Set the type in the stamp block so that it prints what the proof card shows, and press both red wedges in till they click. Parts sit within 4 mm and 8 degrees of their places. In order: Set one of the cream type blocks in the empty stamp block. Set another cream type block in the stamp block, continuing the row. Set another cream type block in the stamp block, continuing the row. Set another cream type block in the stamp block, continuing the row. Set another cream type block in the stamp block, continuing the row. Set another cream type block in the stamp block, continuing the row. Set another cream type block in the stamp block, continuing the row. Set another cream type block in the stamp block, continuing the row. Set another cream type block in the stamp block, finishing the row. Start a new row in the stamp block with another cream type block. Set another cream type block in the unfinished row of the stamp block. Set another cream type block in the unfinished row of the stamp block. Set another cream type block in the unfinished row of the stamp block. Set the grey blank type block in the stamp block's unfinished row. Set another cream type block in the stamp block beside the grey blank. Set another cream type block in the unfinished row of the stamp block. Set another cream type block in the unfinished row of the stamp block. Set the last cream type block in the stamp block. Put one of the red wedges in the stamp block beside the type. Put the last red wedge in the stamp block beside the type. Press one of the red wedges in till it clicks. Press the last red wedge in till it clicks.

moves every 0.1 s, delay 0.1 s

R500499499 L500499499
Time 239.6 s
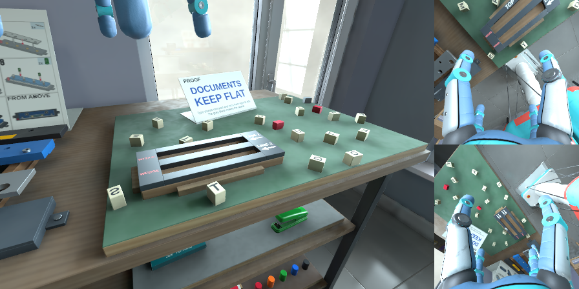C528 R543464319500600501414500449126t500427623i572500623m500572623r428500623e612427302 L482494293501600499586500550126t500573623i573500623m500427623r427500623e419453258 E470529

Rt500497499i503500499m500503499r497500499
Rt500488494i513500494m500513494r487500494
Rt500477485i524500485m500524485r476500485
Rt500473479i528500478m500528478r472500478
Rt500479482i522500480m500522480r478500480
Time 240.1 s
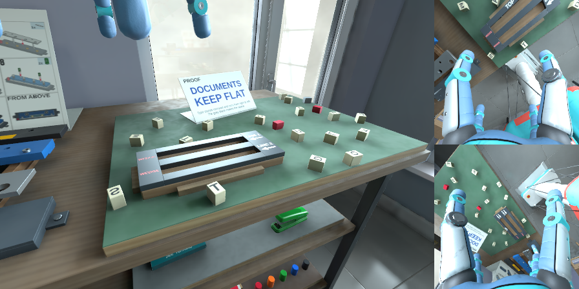C528 R543465319500600501414500449126t500412615i588500615m500588615r412500615e612427302 L482494293501600499586500550126t500573623i573500623m500427623r427500623e419453258 E470529

hold
hold
Rt500498497
Ri501500499m500501499r499500499
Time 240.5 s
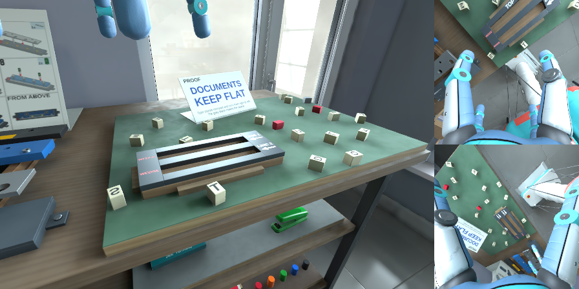C528 R543465319500600501414500449126t500396600i604500601m500604601r396500601e612427303 L482494293501600499586500550126t500573623i573500623m500427623r427500623e419453258 E470529

Ri492500508m500492508r508500508
Ri489500511m500489511r511500511
Ri489500510m500489510r511500510
Ri488500509m500488509r512500509
Ri488500509m500488509r512500509
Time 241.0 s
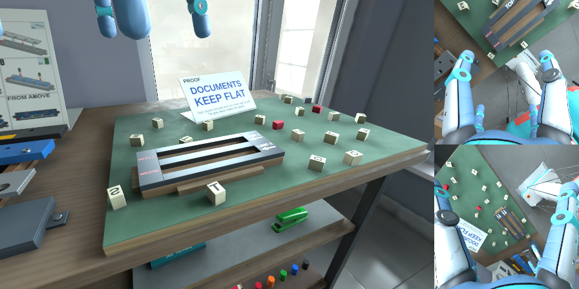C528 R543465319500600501414501449126t500397601i594500611m500594611r406500611e612426303 L482494293501600499586500550126t500573623i573500623m500427623r427500623e419453258 E470529

Ri487500508m500487508r513500508
Ri487500507m500487507r513500507
Ri487500507m500487507r513500507
Ri486500506m500486506r514500506
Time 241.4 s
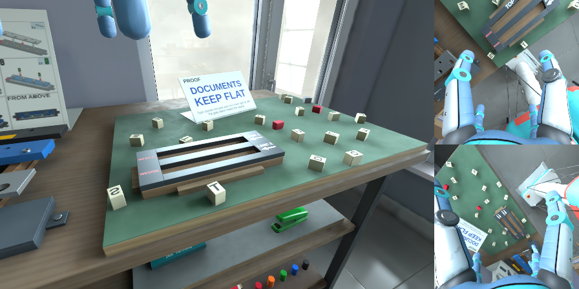C528 R543465319500600501414500449126t500397601i579500620m500579620r421500620e612427303 L482494293501600499586500550126t500573623i573500623m500427623r427500623e419453258 E470529

Ri486500505m500486505r514500505
Ri486500505m500486505r514500505
Ri486500504m500486504r514500504
Ri486500503m500486503r514500503
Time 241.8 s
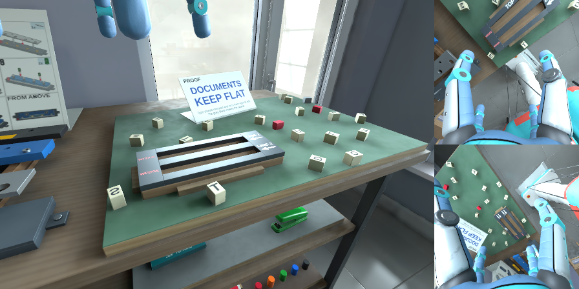C528 R543465319500600501414500449126t500397601i564500626m500564626r436500626e612427303 L482494293501600499586500550126t500573623i573500623m500427623r427500623e419453258 E470529

Ri485500502m500485502r515500502
R501498499i485500501m500485501r515500501
R501497499i485500501m500485501r515500501
Ri485500500m500485500r515500500
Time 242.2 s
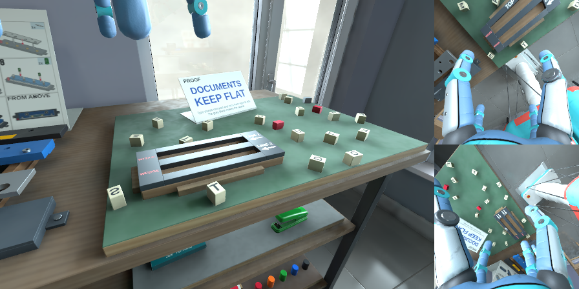C528 R543464319500600501414501449126t500397601i547500629m500547629r453500629e612427302 L482494293501600499586500550126t500573623i573500623m500427623r427500623e419453258 E470529

Ri486500499m500486499r514500499
Ri488500498m500486498r512500498
Ri491500498m500486497r509500498
Ri493500498m500486497r507500498 L501498500
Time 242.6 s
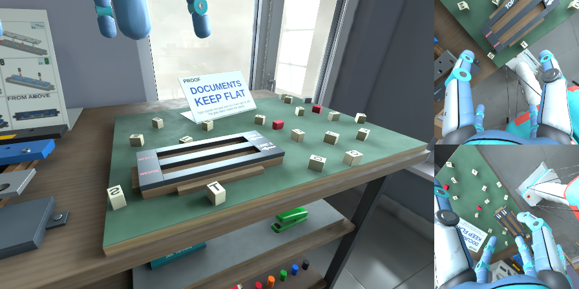C528 R543464319500600501414500449121t500397601i532500628m500531628r468500628e612426302 L482494293501600499586500550126t500573623i573500623m500427623r427500623e419453258 E470529

R501496499i494500498m500486496r506500498 L501495499
R501491499i495500498m500487496r505500498e500497503 L501491499e500490499
R500486499i496500498m500487495r504500498e500493505 L500486499e500483498
R500482499i496500498m500487494r504500498e500488504 L500482499e500479498
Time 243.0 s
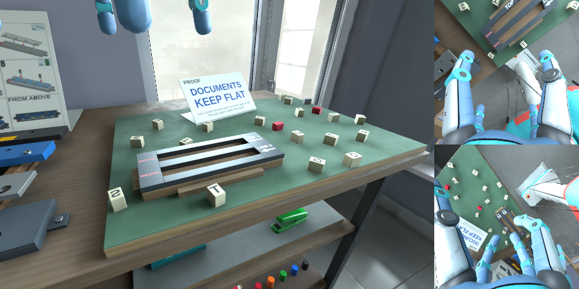C528 R543463318500600501414500449106t500397601i525500625m500515624r475500625e612427303 L482492293501600499586500550126t500573623i573500623m500427623r427500623e420452258 E470529

R501478499i497500498m500488494r503500498e500485503 L500479499e500478498
R501474499m500488493e499482503 L500474500e501474498
R500473499m500489492e498481503 L500472500e501473498
R500475499m500489492e499482502 L501475499e501476498
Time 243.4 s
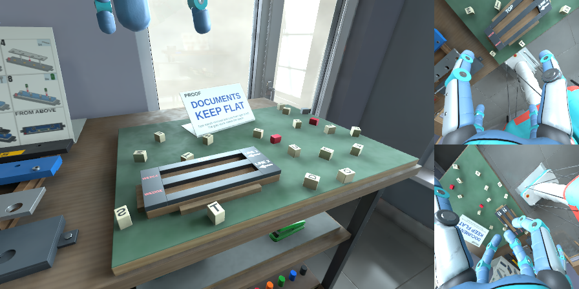C528 R537467322500600501414500449092t500397601i521500623m500502617r479500623e606434308 L476497297501600499586500551126t500573623i573500623m500427623r427500623e414455261 E470529

R500478499m500490491e499483502 L501478499e501478499
R500480499m500490491e500483501 L500480499e500480499
R501481500m500491490e500483501 L500481499e500481499
R501479499m500491490e500483502 L500480499e500480499
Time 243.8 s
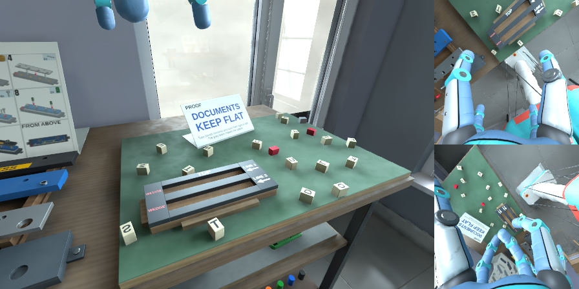C529 R542466320500600500414500449080t500397601i521500623m500490607r479500623e611435307 L481496295501600499586500550126t500573623i573500623m500427623r427500623e419453258 E470529

R500477499m500494492e500481502 L501478500e501477499
R500477499m500496493e499480502 L501477500e501477499
R500478499m500498495e500481501 L500478499e500478499
R501480500m500499495e500482501 L500479499e500480499
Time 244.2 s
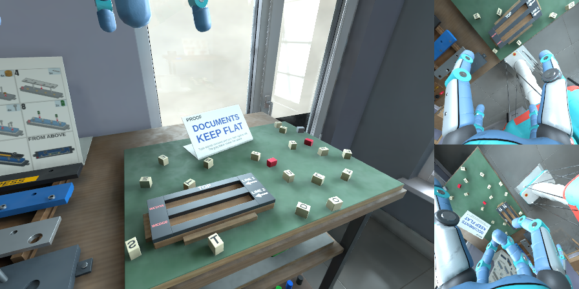C529 R542467320500600501414500448073t500397601i521500623m500483597r479500623e610437308 L481497294501600499586500551126t500573623i573500623m500427623r427500623e420454257 E470529

R500478500m500499495e499482502 L500478499e500479499
R500478499m500499495e499482502 L500478499e500479499
R500480499m500500495e500483502 L500480499e500480499
R501480499m500500496e500483502 L500479499e500480500
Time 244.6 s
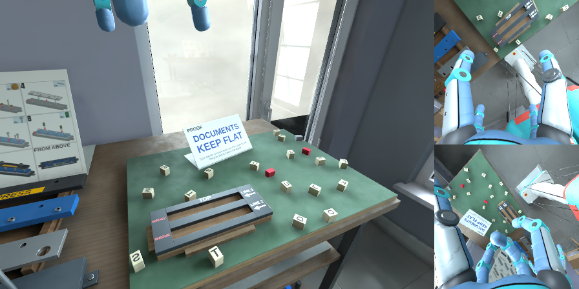C528 R542465319500600500413500451072t500397601i521500623m500482591r479500623e610436305 L480495294501600499587500549126t500573623i573500623m500427623r427500623e418452258 E470529

R501477499m500500496e499481502 L501477500e500478500
R500477499m500500496e499480502 L501477500e500477500
R500476499m500500496e499480502 L501476499e500476499
R500477499m500500496e499481502 L500477499e500477499
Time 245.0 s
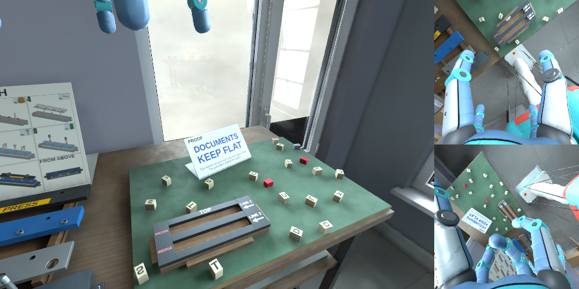C529 R545468322500600500414500450072t500397601i521500623m500482586r479500623e613440311 L484498297501600499587500550126t500573623i573500623m500427623r427500623e422454260 E470529

R501479499m500500496e499482502 L500479499e500479500
R501478499m500501496e499483503 L500478499e500478500
R501478499m500501496e499482503 L501478499e500478500
R500481499m500501497e500482503 L501481499e500479500
